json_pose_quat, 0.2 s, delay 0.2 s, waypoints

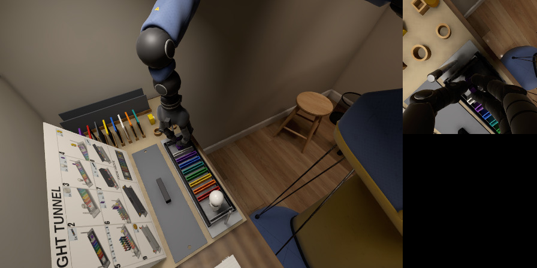R 581 -356 82, -1 -1 -100, -92 39 1, 4, tips 0 -14 176, 15 12 178, -15 12 178. Base. Camera 549 94 663, -9 -62 -78, -99 13 1
{"arm": {"position": [0.581, -0.356, 0.082], "rotation": [0.009, 0.551, -0.835, 0.001], "gripper": 0.004, "thumb": [0.000, -0.014, 0.176], "index": [0.015, 0.012, 0.178], "middle": [-0.015, 0.012, 0.178]}, "base": [0.000, 0.000, 0.000]}

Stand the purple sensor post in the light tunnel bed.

{"arm": {"position": [0.581, -0.355, 0.073], "rotation": [0.011, 0.551, -0.835, 0.001], "gripper": 0.000, "thumb": [0.000, -0.006, 0.172], "index": [0.015, 0.005, 0.175], "middle": [-0.015, 0.005, 0.175]}, "base": [0.000, 0.000, 0.001]}
